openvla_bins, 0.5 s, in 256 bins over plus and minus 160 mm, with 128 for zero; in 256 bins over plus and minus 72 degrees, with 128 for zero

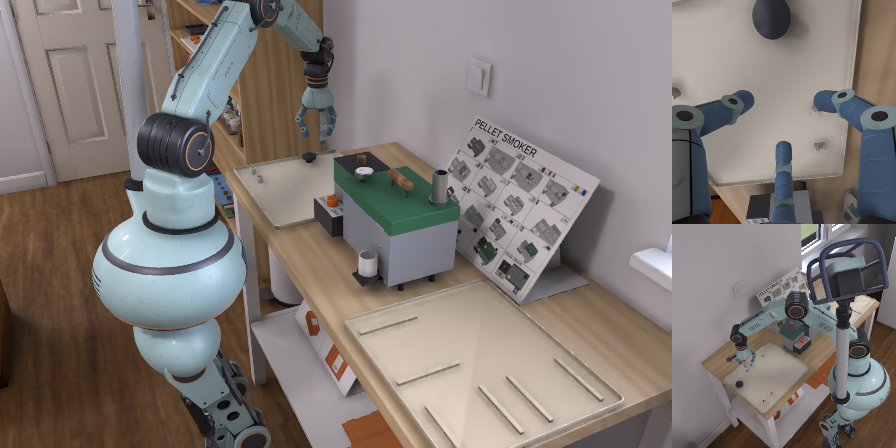R -50 -267 1793, 1 87 50, 97 12 -23, 62, tips 0 -39 147, 34 20 146, -34 19 146. Base. Camera 786, -1 -87 -50

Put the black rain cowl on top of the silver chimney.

102 118 185 128 113 119 111 128 128 128 128 128 128 128 128 128 128 128 128
